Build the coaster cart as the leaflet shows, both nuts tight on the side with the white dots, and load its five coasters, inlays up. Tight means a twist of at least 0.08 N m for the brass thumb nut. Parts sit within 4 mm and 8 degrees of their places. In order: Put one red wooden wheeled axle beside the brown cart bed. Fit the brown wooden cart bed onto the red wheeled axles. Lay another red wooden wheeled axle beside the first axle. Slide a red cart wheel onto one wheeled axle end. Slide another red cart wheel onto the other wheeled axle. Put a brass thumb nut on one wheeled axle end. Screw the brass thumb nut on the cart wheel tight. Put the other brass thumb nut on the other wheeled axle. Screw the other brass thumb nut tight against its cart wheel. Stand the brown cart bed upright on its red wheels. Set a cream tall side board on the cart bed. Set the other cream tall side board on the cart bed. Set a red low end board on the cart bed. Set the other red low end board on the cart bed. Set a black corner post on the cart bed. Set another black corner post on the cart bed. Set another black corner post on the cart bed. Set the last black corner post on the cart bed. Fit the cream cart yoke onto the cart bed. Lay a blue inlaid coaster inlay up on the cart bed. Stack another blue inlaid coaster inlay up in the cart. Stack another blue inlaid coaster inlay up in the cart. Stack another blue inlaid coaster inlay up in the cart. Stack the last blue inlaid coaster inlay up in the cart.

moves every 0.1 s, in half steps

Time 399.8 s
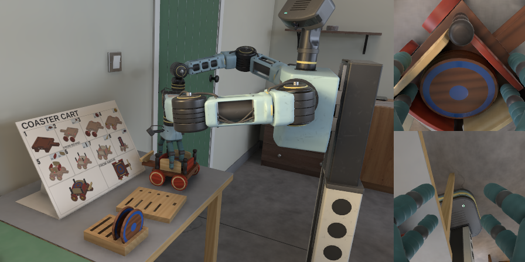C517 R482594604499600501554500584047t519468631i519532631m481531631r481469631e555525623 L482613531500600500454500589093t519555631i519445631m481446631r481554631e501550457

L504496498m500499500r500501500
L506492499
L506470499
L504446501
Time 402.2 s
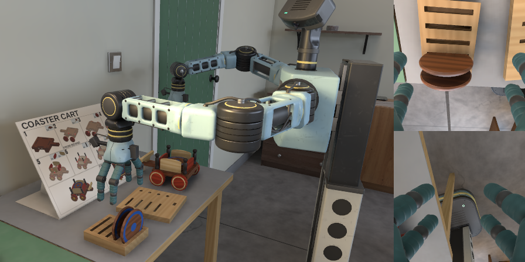C517 R482594604499600501554500584047t519468631i519532631m481531631r481469631e555524623 L458599441500600501539499592102t519559631i519441631m481441631r481559631e527543407

L491516456499514502500
hold
hold
hold
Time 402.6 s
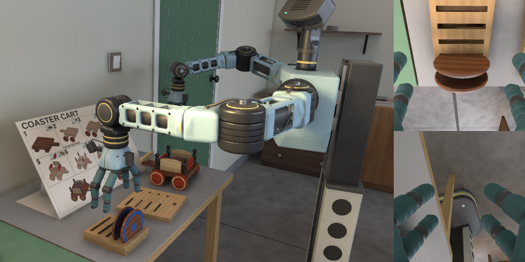C517 R482594604499600501554500584047t519468631i519532631m481531631r481469631e555524623 L457601437500600500543500590102t519559631i519441631m481441631r481559631e528543406

hold
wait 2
L502496504
hold
hold
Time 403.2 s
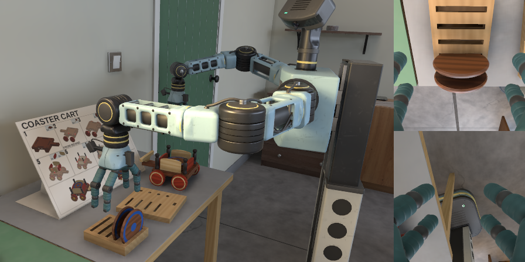C517 R482594604499600501554500584047t519468631i519532631m481531631r481469631e555524623 L457601437500600500543500590102t519559631i519441631m481441631r481559631e528543406

hold
hold
L503522502
L505544503
L507566504
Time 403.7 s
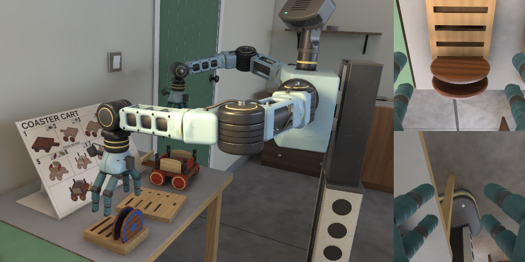C517 R482594604499600501554500584047t519468631i519532631m481531631r481469631e555524623 L457605437500600500543500590102t519559631i519441631m481441631r481559631e528544406

L505572503
L505568503
L503556502
L504538501
